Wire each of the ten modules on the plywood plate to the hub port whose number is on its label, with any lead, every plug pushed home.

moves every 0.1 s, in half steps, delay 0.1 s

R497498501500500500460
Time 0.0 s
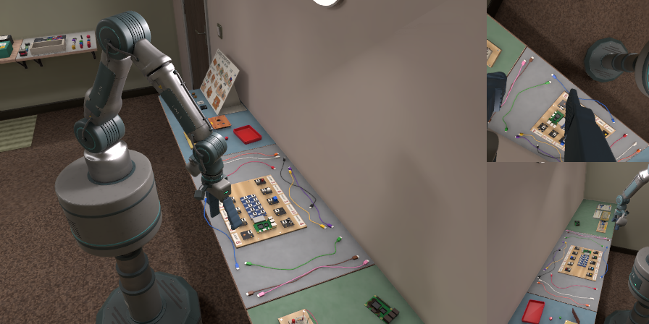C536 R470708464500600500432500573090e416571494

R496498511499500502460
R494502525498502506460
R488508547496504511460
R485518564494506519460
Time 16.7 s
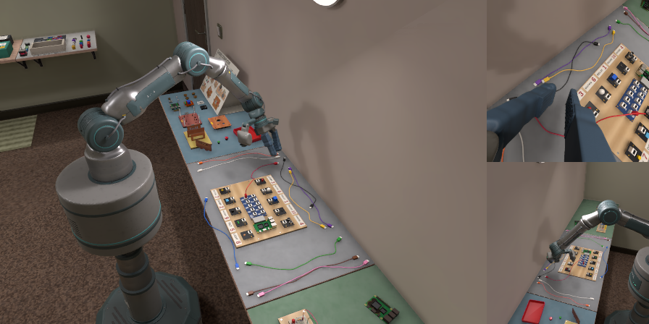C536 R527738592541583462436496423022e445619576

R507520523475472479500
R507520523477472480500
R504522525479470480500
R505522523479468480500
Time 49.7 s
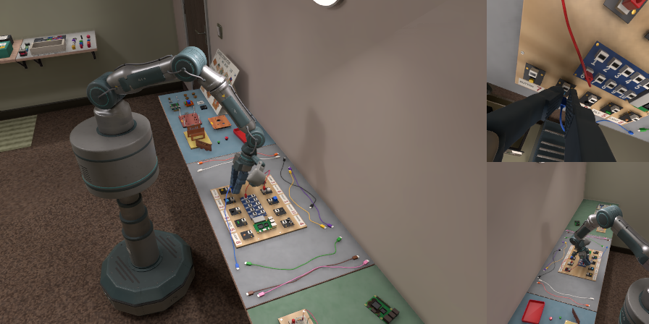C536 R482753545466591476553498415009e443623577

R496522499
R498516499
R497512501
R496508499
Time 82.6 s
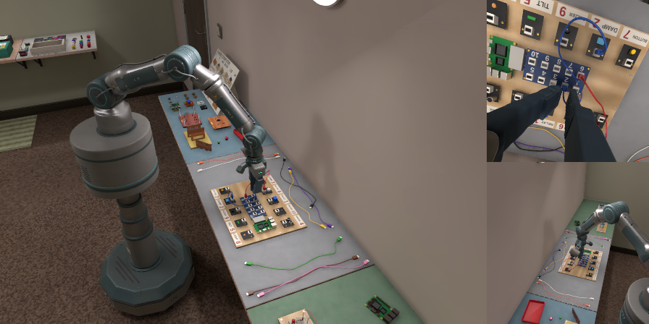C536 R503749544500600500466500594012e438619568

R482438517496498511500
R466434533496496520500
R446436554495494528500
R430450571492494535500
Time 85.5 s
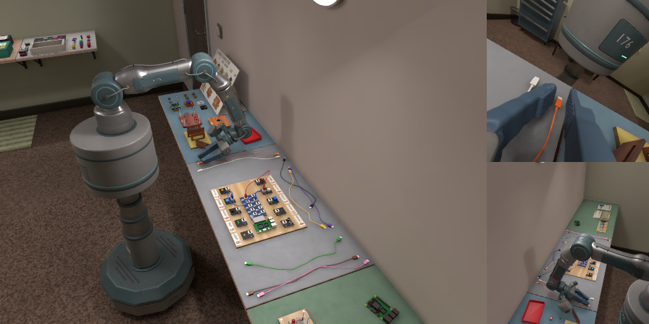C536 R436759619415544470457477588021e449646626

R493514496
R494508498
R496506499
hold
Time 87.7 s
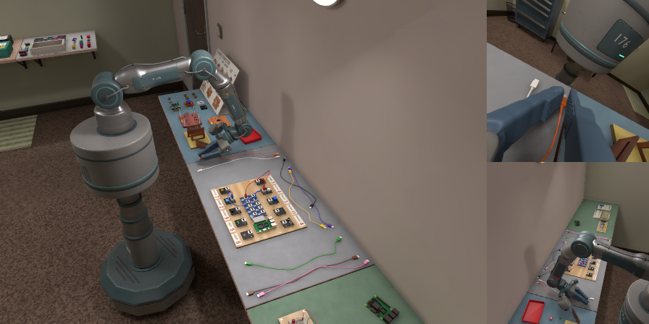C536 R437756618416548473459477588009e448640625

R518440447513502468500
R525436430516502465500
R533436420517502463500
R537440415515502463500
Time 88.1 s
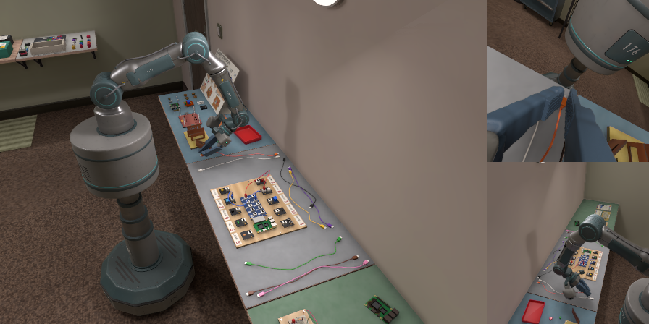C536 R440745609428566480456478587009e443618615

R544448413515500463500
R550452413515500463500
R555458411515500463500
R559464412515502463500
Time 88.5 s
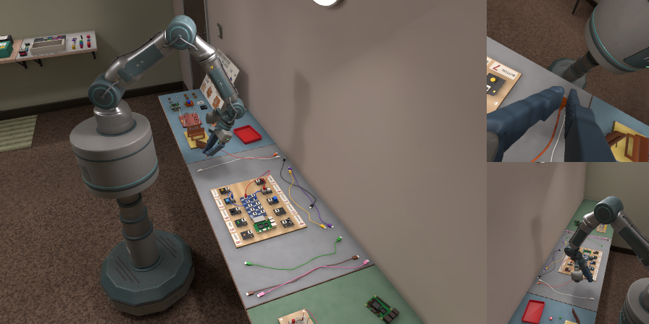C536 R449734591447584489451480585009e434599599

R562470415515502463500
R565476419515500463500
R567482421515500461500
R567490426515502461500
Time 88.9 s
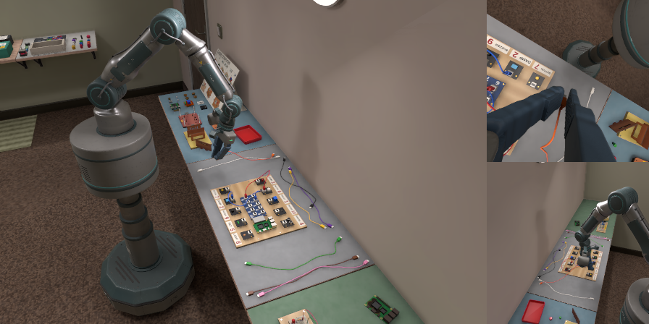C536 R462728574470595500447484583009e425591586

R567496427515502461500
R566504429515502463500
R565514431515502463500
R562524434515502461500
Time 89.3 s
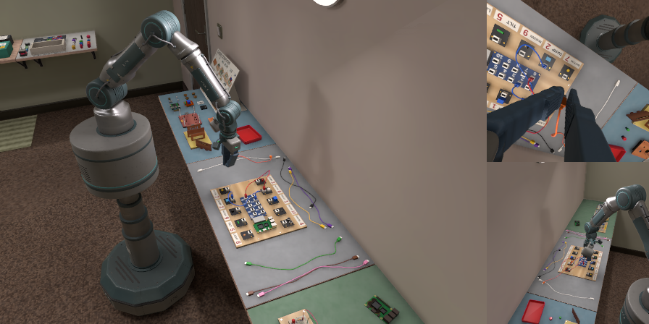C536 R476728559495599511445488582009e422591574

R557540437515502461500
R550554439515502463500
R539568448513502467500
R526572460510502472500
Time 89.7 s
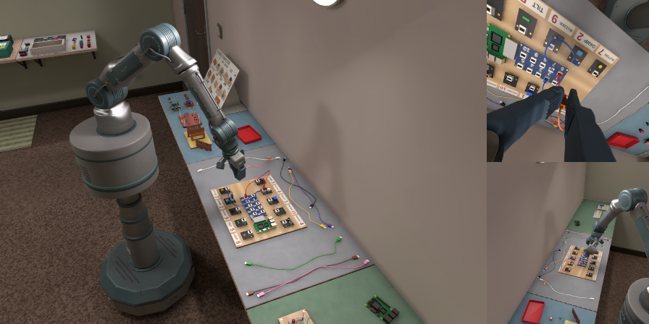C536 R488735546520596521443494582009e423599561

R513568475507502479500
R505558485505500485500
R498542493503500491500
R497526497502500494500
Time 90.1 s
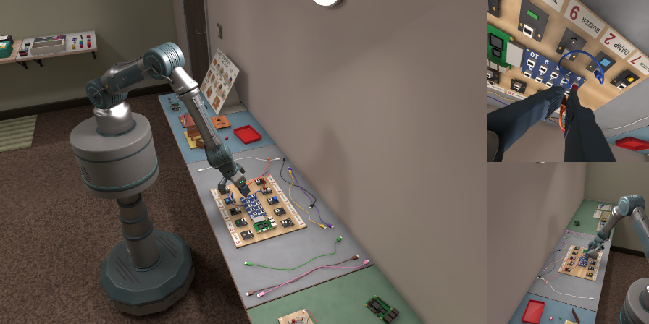C536 R493749540534590526443497582009e426612551

R496510499
R497504501501500498500
R497498501
hold
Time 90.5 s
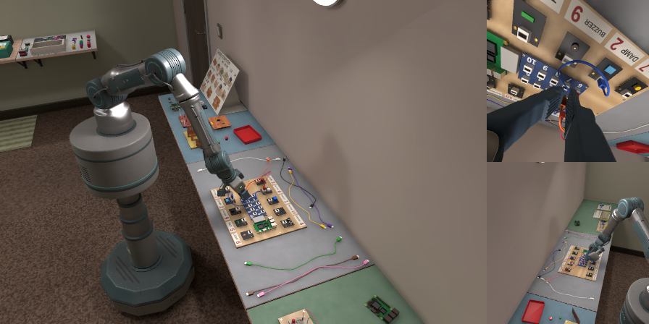C536 R493753539536589527443498582009e427615549

hold
hold
R506506494503500497500
R515514486504498495500
R515520486
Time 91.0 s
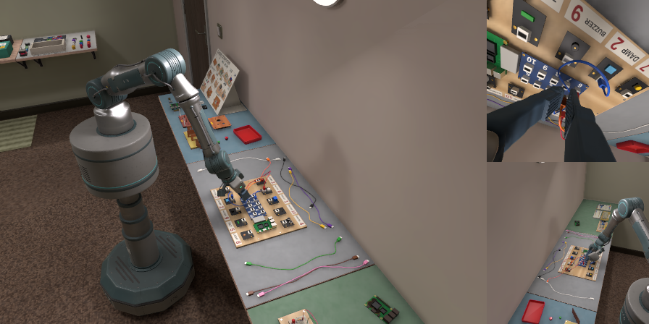C536 R493753539537589528443498582009e427616549

R509518492
R499510502
R492504506
R484498509
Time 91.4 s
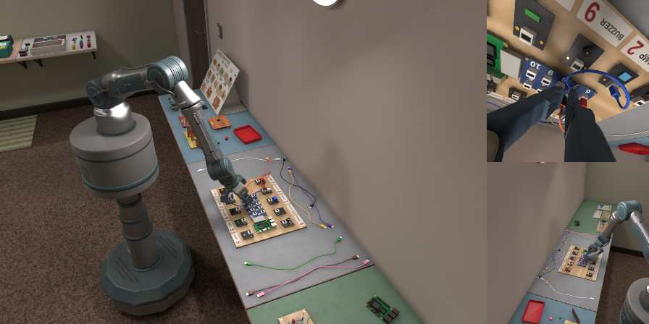C536 R496757537538588529442498582009e428621547

R482498511
R484498511
hold
R494496504
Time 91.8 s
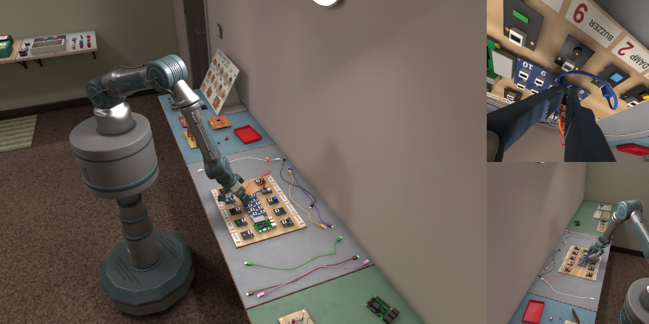C536 R493758539538588529442498582009e428619547

hold
hold
R498498499
hold
hold
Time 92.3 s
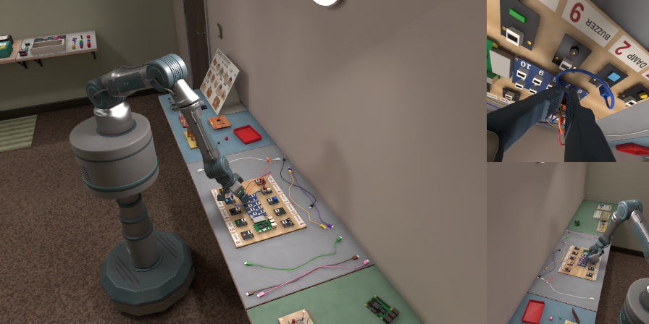C536 R493758539538588529442498582009e428619548

R498500499
R498504499
hold
R496502499
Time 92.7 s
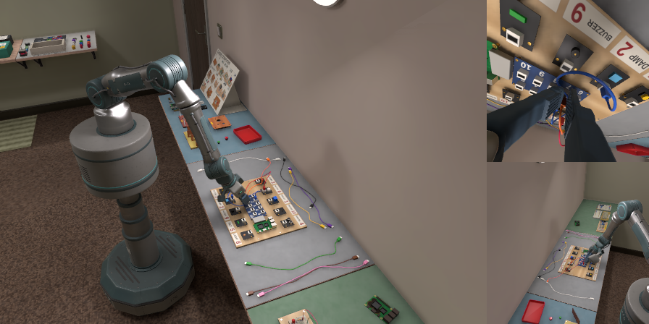C536 R493758539538588529442498582008e428620547

R497502503
R498504506
R498508506
R499512502
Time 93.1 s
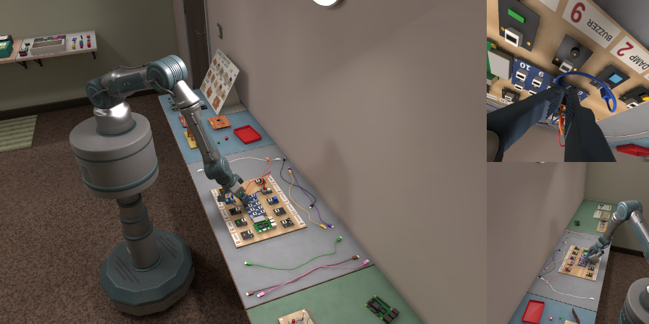C536 R493758539539588529442498582008e428620547

R501516503506500502500
R502516501509500503500
R502516501
R500518500
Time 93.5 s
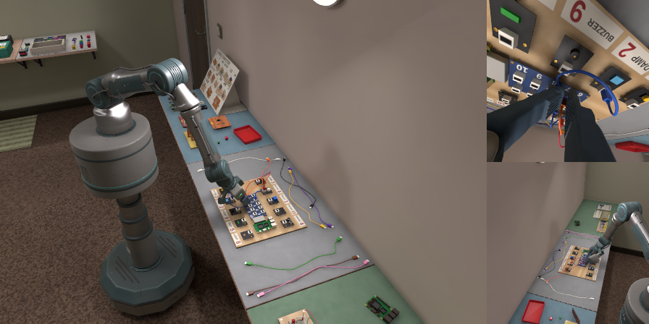C536 R493760539538587533442494581008e428622546

R500518500499502502500
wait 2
R502522501
R504524501
R504528501
